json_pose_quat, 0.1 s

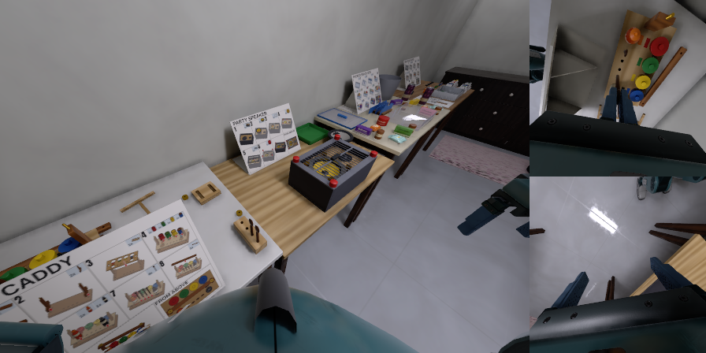R 325 -462 283, 0 0 -100, 0 100 0, 110. L 220 592 266, 0 -2 -100, 59 81 -1, 6. Base. Camera 113 3 605, 74 3 -67, 4 -100 0
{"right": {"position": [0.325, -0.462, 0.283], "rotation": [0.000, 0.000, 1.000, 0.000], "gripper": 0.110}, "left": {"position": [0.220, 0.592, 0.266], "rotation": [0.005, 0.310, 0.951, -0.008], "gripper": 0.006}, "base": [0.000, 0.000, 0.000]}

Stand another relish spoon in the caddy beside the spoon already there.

{"left": {"position": [0.209, 0.613, 0.215], "rotation": [0.003, 0.339, 0.941, -0.004], "gripper": 0.000}}
